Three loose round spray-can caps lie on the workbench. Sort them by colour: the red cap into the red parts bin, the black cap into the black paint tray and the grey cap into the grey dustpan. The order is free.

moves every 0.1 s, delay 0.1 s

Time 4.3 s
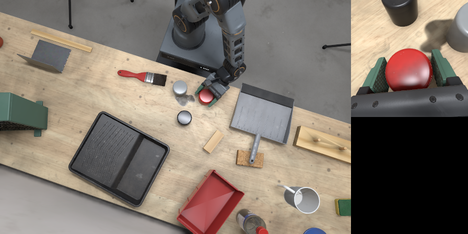C581 R531786312443561445431500572065e536679368

hold
hold
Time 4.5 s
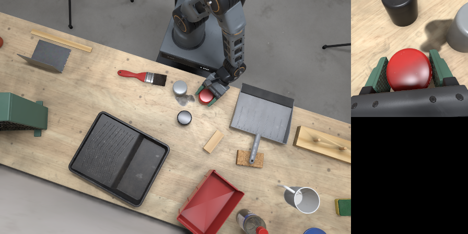C581 R531786312443561445431500572062e536679368

R501488494500500500496
R501477488
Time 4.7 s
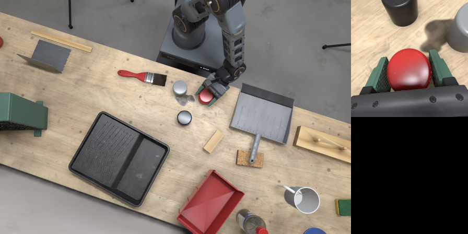C581 R531785312443561445430500572062e534679369

R501473483
R503474480
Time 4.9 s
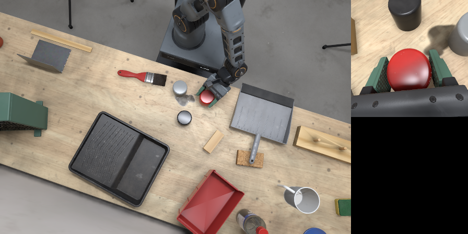C581 R531779308443561445431500572062e531677372

R503477479
R502481482
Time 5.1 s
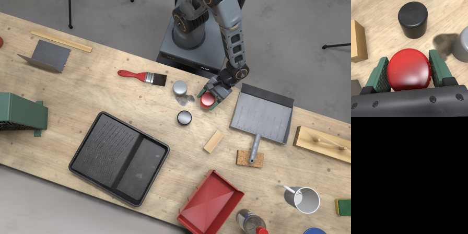C581 R532774303443561445431500572062e529676373

R501490489
hold
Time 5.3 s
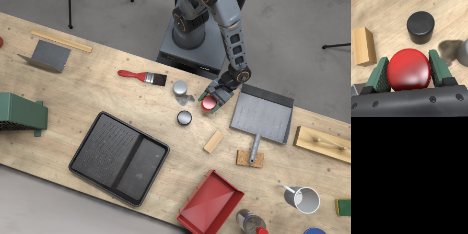C581 R532770300443561445431500572061e529676374

R500500500
hold
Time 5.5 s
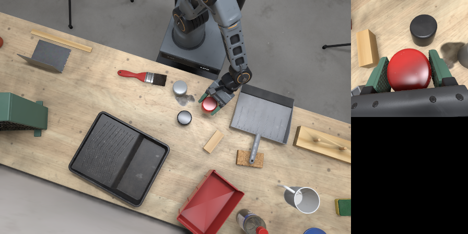C581 R532770299443560445431500572061e529676374

R500499498
R502494487500499500500
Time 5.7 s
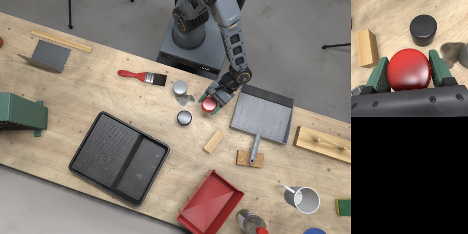C581 R532770299443560445430500572061e529676373

R504489475
R505485465500499500500
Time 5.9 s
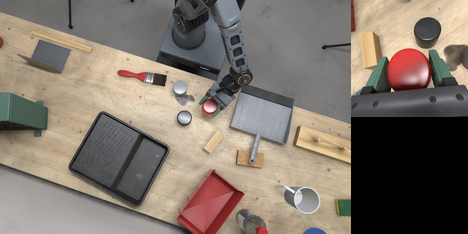C581 R533767294443561444430500571061e529677372

R506481457
R506479454499498500500
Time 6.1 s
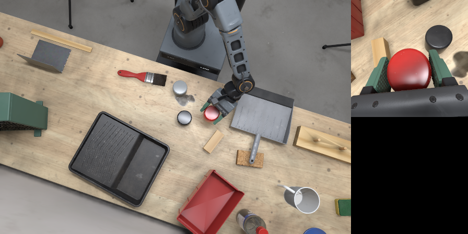C581 R534763284443561444430500571061e530678368

R506479453
R506479452500498500500
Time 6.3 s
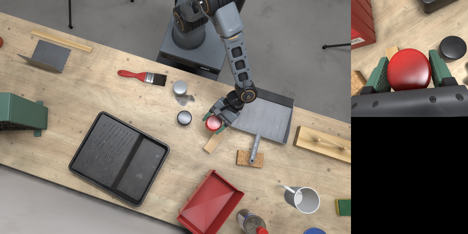C581 R536759274444560443429500570061e531680364

R506479451500497500500
R506480450499497500500
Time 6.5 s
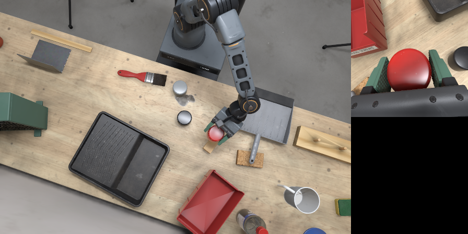C581 R537754263445561443428499569061e532682358

R505482450499497500500
R505485449499497501500
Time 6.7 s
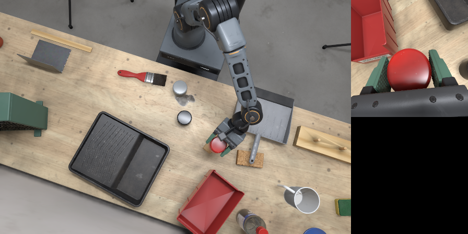C581 R538750252446561442426500568061e533686352

R505487448499497501500
R504491448499497500500
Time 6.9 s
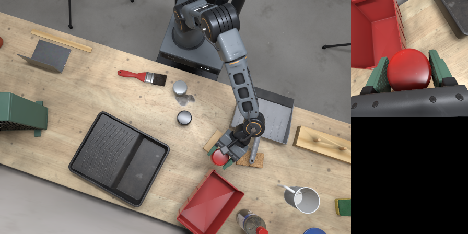C581 R539747240447560441425499566061e535691345

R503496448499496500500
R500503451499496500500
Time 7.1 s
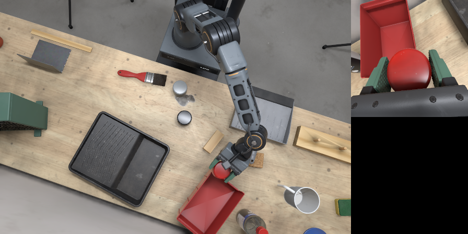C581 R539746229448560439424499565061e536699337

R499509454499496500500
R496515459499496500500
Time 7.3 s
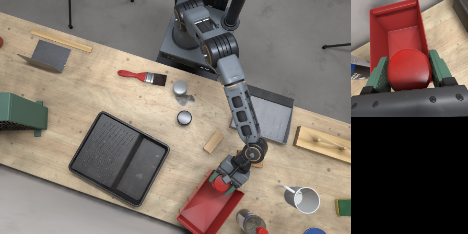C581 R539748219450560438422499563061e537708330

R493520464499496500500
R492524471499496500500
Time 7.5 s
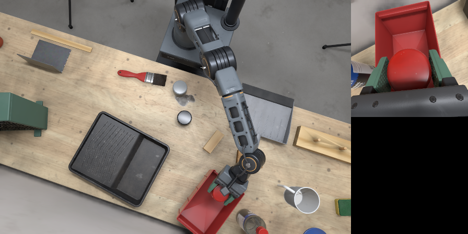C581 R537753211451560436420500561061e537719323

R492525477499496500500
R493524484500496500500
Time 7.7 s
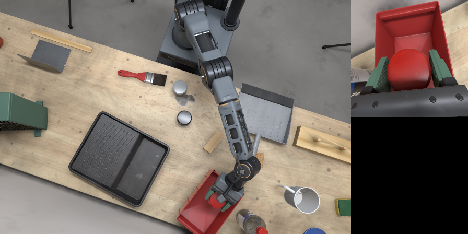C581 R535758205453560435419500558061e536727320

R495520489500497500500
R498511495
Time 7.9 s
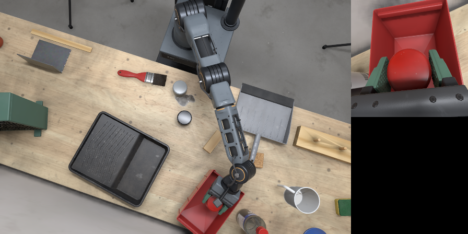C581 R534762203455560434418500557061e535730319

R499504499
hold
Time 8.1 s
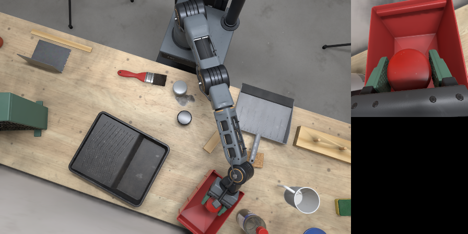C581 R534764203455560434417500556061e535732318

hold
R496513495499500500500
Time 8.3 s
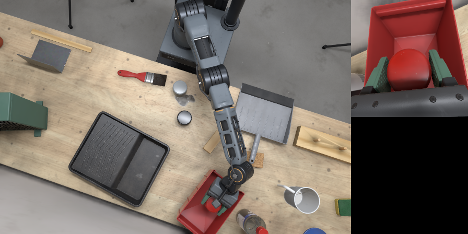C581 R534764203455560434417500556061e535732318

R493525491498499501500
R493532490499498501500
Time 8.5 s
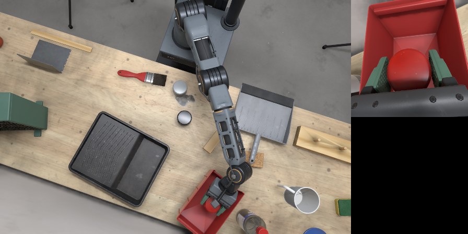C581 R532770201455559433417500556061e534737317

R495531493499498500500
R497528495500497500500
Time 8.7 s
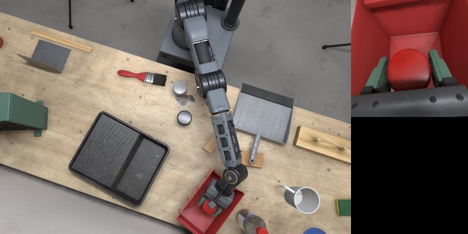C581 R531777199456558432416500554061e534742316

R498524497501496500500
R501518499502494499500
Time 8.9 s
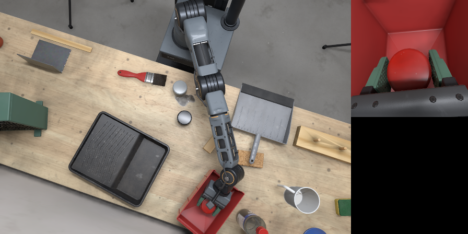C581 R531782198458559431414500552061e533745315

R503513501502494499519
R502506501501497499500
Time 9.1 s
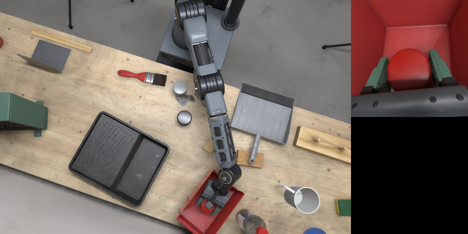C581 R531785198462560430412500548061e532742315

hold
hold
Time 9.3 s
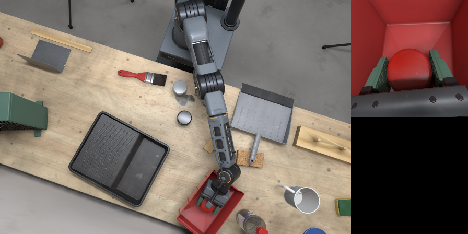C581 R531786199463560430412500547072e532742316

hold
hold
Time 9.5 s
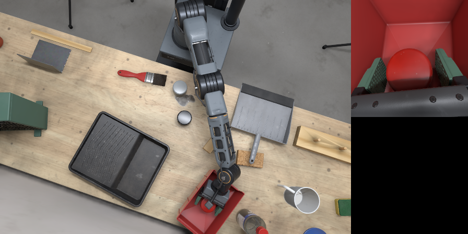C581 R531786199463561430412500547080e532742316

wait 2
R500489501
R501477501499501501500
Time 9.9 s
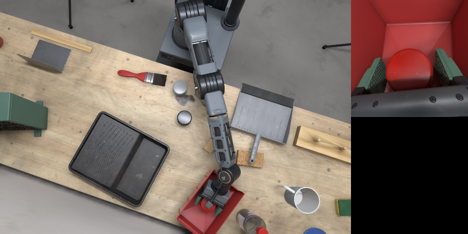C581 R531785199463561430412500547080e532740316

R501469502
R502467504
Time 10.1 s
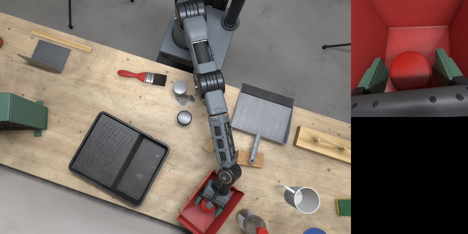C581 R532779199462560429412500548080e533737316

R502464506
R503462509
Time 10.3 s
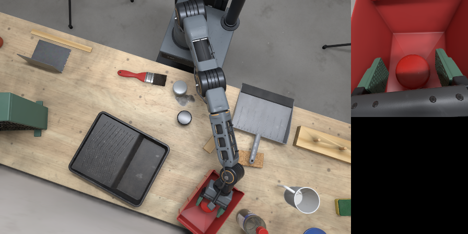C581 R532773199461559429412500548080e533734317

R504461513
R503461518501498500514
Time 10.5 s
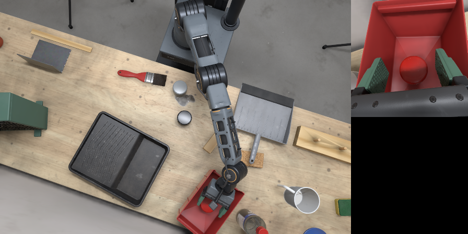C581 R533763202461559429412500548080e533723320

R501467526501497499500
R499476532501497499500
